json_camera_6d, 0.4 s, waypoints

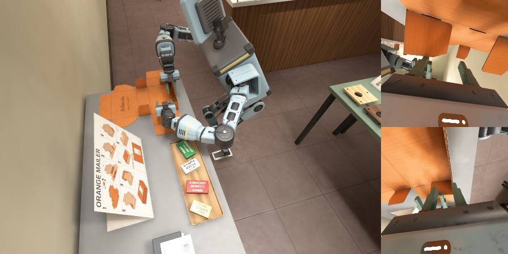R -116 -224 1283, 8 83 56, 97 -19 14, 34. L -162 -152 1263, -21 -54 81, -97 18 -13, 72. Base. Camera 1000, 1 -60 -80
{"right": {"position": [-0.116, -0.224, 1.283], "rotation": [-0.224, -0.532, 0.817, 0.971, -0.191, 0.142], "gripper": 0.034}, "left": {"position": [-0.162, -0.152, 1.263], "rotation": [0.078, 0.818, 0.569, -0.974, 0.183, -0.130], "gripper": 0.072}, "base": [0.000, 0.000, 0.000]}

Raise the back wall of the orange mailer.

{"right": {"position": [-0.087, -0.195, 1.313], "rotation": [-0.220, -0.493, 0.842, 0.971, -0.194, 0.141], "gripper": 0.034}, "left": {"position": [-0.162, -0.149, 1.267], "rotation": [0.071, 0.825, 0.561, -0.974, 0.179, -0.140], "gripper": 0.071}, "base": [0.000, 0.000, 0.000]}
